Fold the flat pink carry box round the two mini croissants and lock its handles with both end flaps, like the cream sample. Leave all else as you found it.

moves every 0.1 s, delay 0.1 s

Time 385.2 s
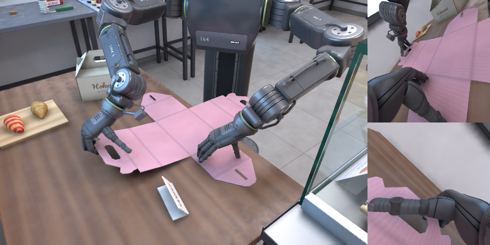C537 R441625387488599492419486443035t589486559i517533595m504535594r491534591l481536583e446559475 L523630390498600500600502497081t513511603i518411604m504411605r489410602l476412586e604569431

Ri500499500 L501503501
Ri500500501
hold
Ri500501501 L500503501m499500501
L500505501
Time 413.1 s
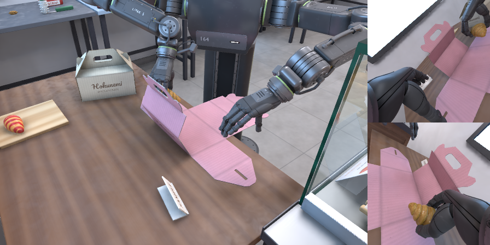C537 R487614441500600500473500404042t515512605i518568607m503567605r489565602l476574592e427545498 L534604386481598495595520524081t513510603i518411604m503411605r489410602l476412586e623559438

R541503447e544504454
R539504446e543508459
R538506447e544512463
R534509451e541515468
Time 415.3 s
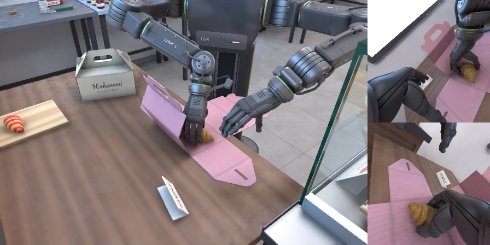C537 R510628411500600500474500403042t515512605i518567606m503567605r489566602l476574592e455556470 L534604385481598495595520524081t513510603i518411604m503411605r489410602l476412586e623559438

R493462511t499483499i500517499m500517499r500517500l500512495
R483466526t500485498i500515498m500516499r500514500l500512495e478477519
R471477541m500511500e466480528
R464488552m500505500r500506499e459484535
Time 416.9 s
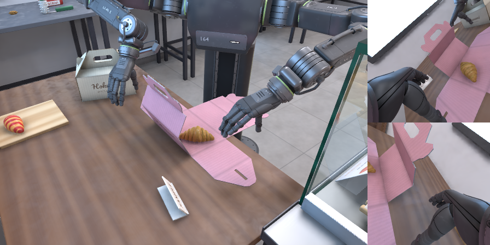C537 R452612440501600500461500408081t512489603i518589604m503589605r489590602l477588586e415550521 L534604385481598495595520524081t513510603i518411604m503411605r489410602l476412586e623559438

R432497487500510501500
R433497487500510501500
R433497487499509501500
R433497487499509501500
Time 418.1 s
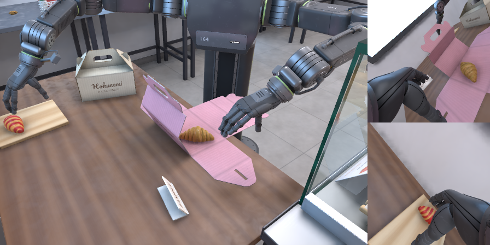C537 R381610426501600501433501426081t512489603i518589604m503589605r489590602l477588586e415557516 L534604385481598495595520524081t513510603i518411604m503411605r489410602l476412586e623559438

R473520494499504502500
R489519497
hold
hold
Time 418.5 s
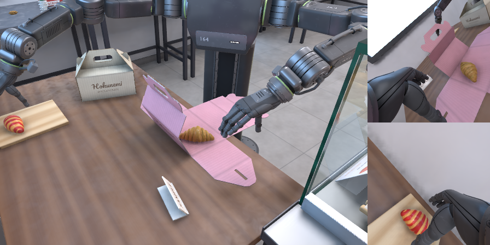C537 R368615423501600500429501430081t512489603i518589604m503590605r489590602l477588586e418562507 L534604385481598495595520524081t513510603i518411604m503411605r489410602l476412586e623559438

hold
hold
hold
hold
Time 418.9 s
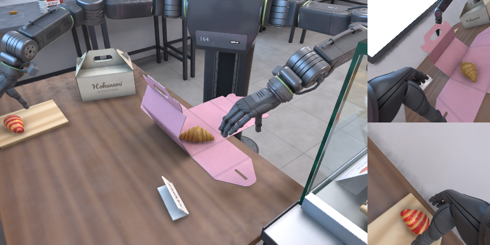C537 R368616423500600500429500430081t512489603i518589604m503590605r489590602l477588586e418562506 L534604385481598495595520524081t513510603i518411604m503411605r489410602l476412586e623559438

R503499501
hold
R503499501
hold
hold
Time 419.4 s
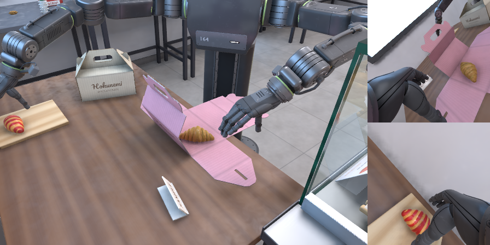C537 R368616423500600500429500430081t512489603i518589604m503590605r489590602l477588586e418562506 L534604385481598495595520524081t513510603i518411604m503411605r489410602l476412586e623559438

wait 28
R501500501t500502501i500497501m500499500r500499500
R501509500500498500500t500509501i500492501m500495500r500494500l500497502
R501518500500496500500
R501525500500495500500t500507501i500495500m500495500r500494500l500497502e503511491
R501525500500495500500t500501500i500499500m500499500r500495500l500496502
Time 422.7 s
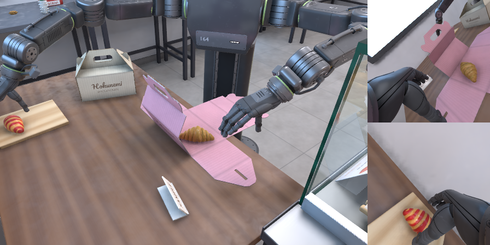C537 R368619422500600500430500428075t512496604i518582605m503586605r489586602l477586587e418564506 L534604385481598495595520524081t513510603i518411604m503411605r489410602l476412586e623559438

R501516500t501500500i500499500m500496500
R501507501500498500500
hold
hold
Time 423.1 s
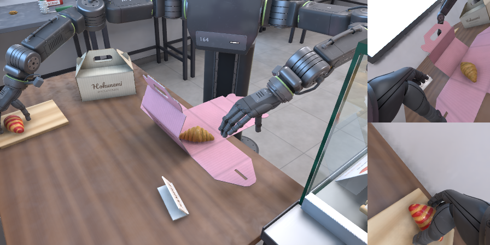C537 R368626422500600500434500425071t513498604i518580605m503582605r489581602l477582589e419567504 L534604385481598495595520524081t513510603i518411604m503411605r489410602l476412586e623559438

Rt499500500
Rt501507500i500495500m500494500r500494500l500496502
Rt502515501i500491501m500492500r500492501l498494503
Rt502515501m500492500r500492500
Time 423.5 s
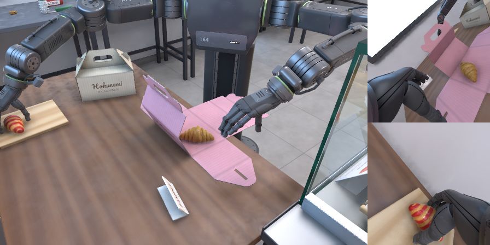C537 R368626422500600500434500425064t513501604i518578605m503578605r489578602l477580590e419567504 L534604385481598495595520524081t513510603i518411604m503411605r489410602l476412586e623559438

Rt501511500i500492500m500493500r500492500l498498501
Ri500492500m500494500r500492500l499501500
Rm500494500r500493500
Ri500494500m500494500r500494500
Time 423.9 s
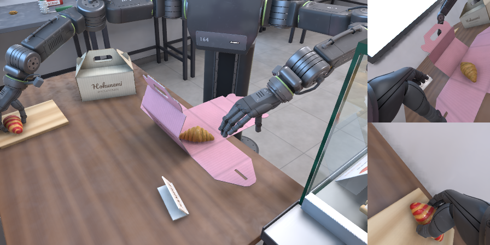C537 R368626422500600500434500425042t515514605i518568606m504569605r489568602l474577591e419567504 L534604385481598495595520524081t513510603i518411604m503411605r489410602l476412586e623559438

Rt500501500r500496500l499501500
hold
hold
hold
R502486501l500499500
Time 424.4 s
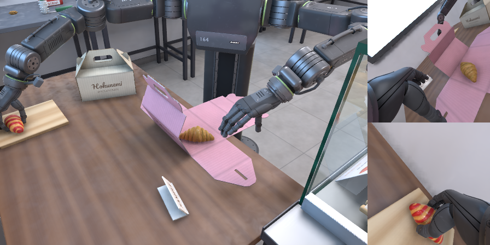C537 R368626422500600500434500425038t515514605i518564606m504565605r489563602l474578591e419567504 L534604385481598495595520524081t513510603i518411604m503411605r489410602l476412586e623559438

R502473501
R502464501l501498500
R502464502l501496501
R501475501l501496501
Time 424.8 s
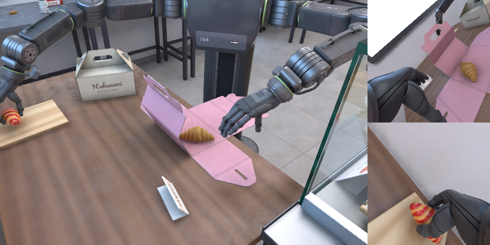C537 R368618422500600500434500425038t515514605i518563606m504565605r489563602l474576591e419564505 L534604385481598495595520524081t513510603i518411604m503411605r489410602l476412586e623559438

R501487501l501495501
hold
hold
Rl501498500
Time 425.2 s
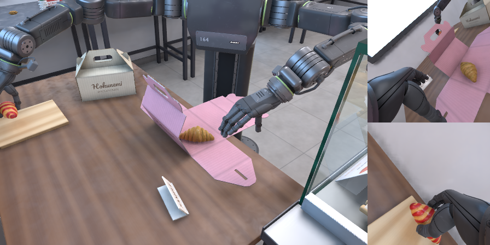C537 R368613422500600500434500425038t515514605i518563606m504565605r489563602l475571592e419561506 L534604385481598495595520524081t513510603i518411604m503411605r489410602l476412586e623559438

R503497502l501498500
R509486505500499500500l501498500
R518473509500498500500l500498500
R529462515499496500500l500498500
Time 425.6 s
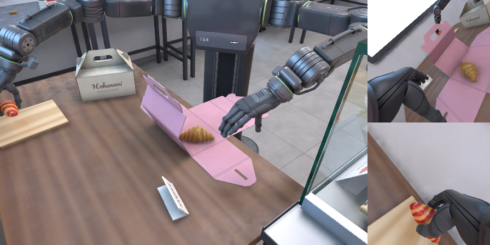C537 R370611423500600500434500425038t515514605i518563606m504565605r489563602l476569592e418561507 L534604385481598495595520524081t513510603i518411604m503411605r489410602l476412586e623559438

R538459519500495500500l500498500e491480536
R548466524500494500500l500498500e491483540
R555477527500493500500
R559488529500493500500
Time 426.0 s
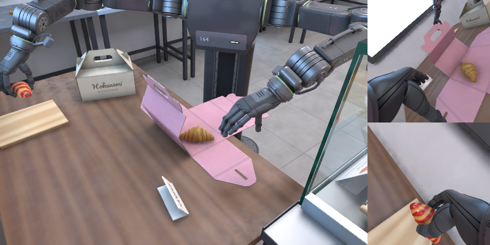C537 R383598429499600500439499421037t515514605i518563606m504565605r489563602l476566592e415554520 L534603385481598495595520524081t513510603i518411604m503411605r489410602l476412586e623559438

R560495530500493499500
R561498530501492499500
R562500530501492499500
R562499530501492499500
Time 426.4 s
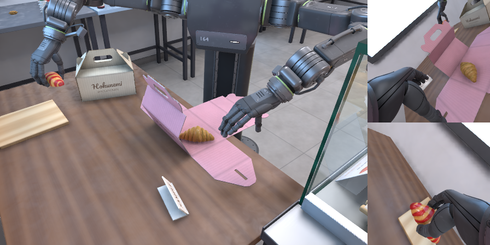C537 R403596439499600499446499416037t515514605i518563606m504565605r489563602l476566592e412555534 L534604385481598495595520524081t513510603i518411604m503411605r489410602l476412586e623559438

R562500530501492499500
R562499528501492499500
R563500526501492499500
R564499521500492499500e501494500
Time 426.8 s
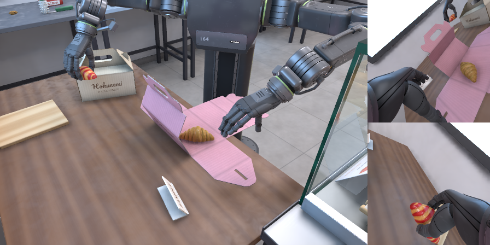C537 R425596449499600499454499411037t515514605i518563606m504565605r489563602l476566592e412558542 L534604385481598495595520524081t513510603i518411604m503411605r489410602l476412586e623559437

R565500516500493499500
R566500510501493499500
R567500505501492499500
R568502499501492499500
